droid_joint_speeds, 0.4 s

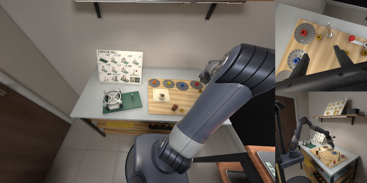R joints 33 31 84 -18 38 -147, 502 -342 178, 28 -41 -87, -82 -57 0, 64. Torso joints 521. Base. Camera 16 155 680, 62 2 -78, 3 -100 0

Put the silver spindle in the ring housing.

[0.28, 0.31, -0.55, 0.22, 0.18, -0.36, 0.42, 0.000, 0.000, 0.000, 0.000]
